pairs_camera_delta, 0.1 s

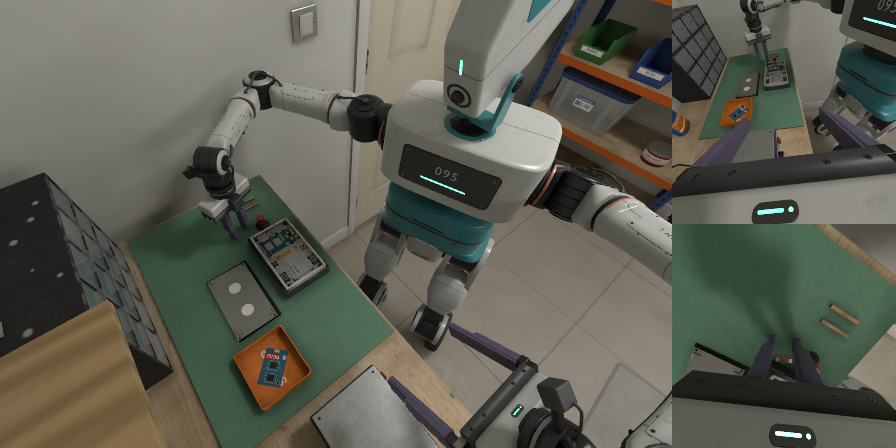R -272 18 915, 0 60 80, 52 -68 51, 32. L 149 216 523, -49 -17 85, 79 -49 36, 128. Base. Camera 1648, 0 -60 -80

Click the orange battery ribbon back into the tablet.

R: position x=+18 y=+5 z=-4 rotation rx=+0.0 ry=-0.1 rz=+0.0 grip=+4 | L: position x=+0 y=+0 z=+0 rotation rx=+0.1 ry=+0.1 rz=+0.0 | base forward=+0 left=+0 turn_left=+0.0
